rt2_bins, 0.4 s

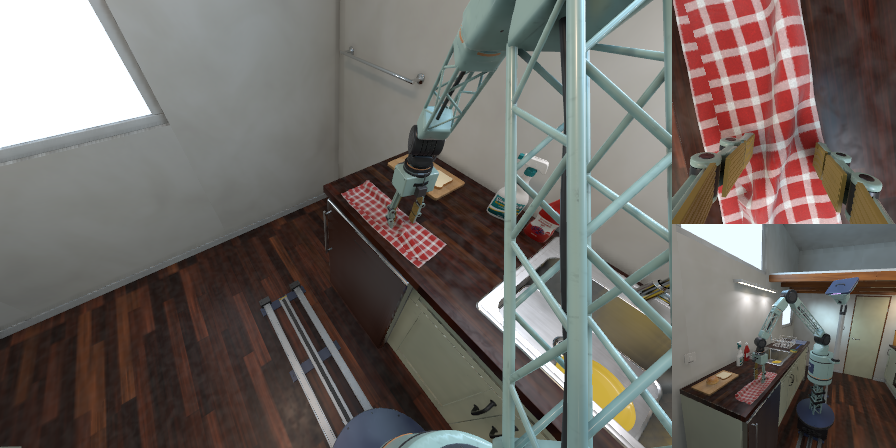R 760 202 196, 0 0 -100, 57 -82 0, 82. Base. Head 19 48. Camera 54 235 907, 63 21 -75, 32 -95 0

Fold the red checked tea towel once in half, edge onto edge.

0 126 132 128 128 128 128 118 128 128 128 128 128
